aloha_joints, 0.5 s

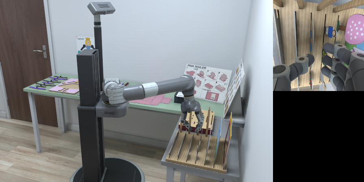R joints 80 78 98 101 -116 102 4, 595 -265 132, 21 -5 -98, 95 -23 21, 17, tips 0 -21 176, 30 19 178, 0 19 178, -30 19 178. Torso joints 645. Base. Camera 380 -1638 858, -9 93 -35, 100 9 0
[1.404, 1.356, 1.706, 1.770, -2.016, 1.788, 0.072, 0.11, 0.000, -0.021, 0.176, 0.030, 0.019, 0.178, 0.000, 0.019, 0.178, -0.030, 0.019, 0.178, 0.645, 0.000, 0.000, 0.000]

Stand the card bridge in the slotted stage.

[1.376, 1.348, 1.671, 1.732, -1.997, 1.808, 0.055, 0.11, 0.000, -0.022, 0.175, 0.030, 0.020, 0.178, 0.000, 0.020, 0.178, -0.030, 0.020, 0.178, 0.645, 0.000, 0.000, 0.000]
